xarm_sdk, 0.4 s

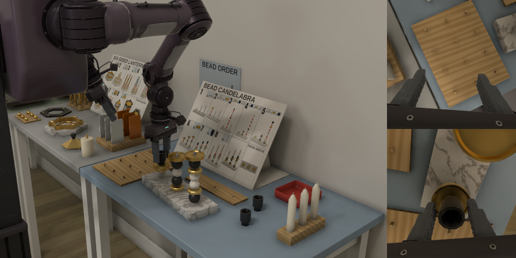R 427 7 104, -1 0 -100, -97 -26 1, 42. L 393 247 197, 38 -23 -90, -51 -86 0, 70. Base. Camera -393 -1138 709, 60 72 -34, 77 -64 0
right.set_servo_cartesian([427.4, 7.5, 103.6, 179.4, -0.1, -74.9])
right.set_gripper_position(326)
left.set_servo_cartesian([392.9, 247.0, 197.0, 179.7, -26.4, -30.4])
left.set_gripper_position(542)
base.move(0.0, 0.0, 0.0)

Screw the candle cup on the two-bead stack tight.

right.set_servo_cartesian([427.8, 8.3, 104.2, 179.3, -0.2, -52.6])
right.set_gripper_position(187)
left.set_servo_cartesian([392.8, 246.8, 197.4, 179.8, -26.3, -30.5])
base.move(0.0, -0.1, 0.0)
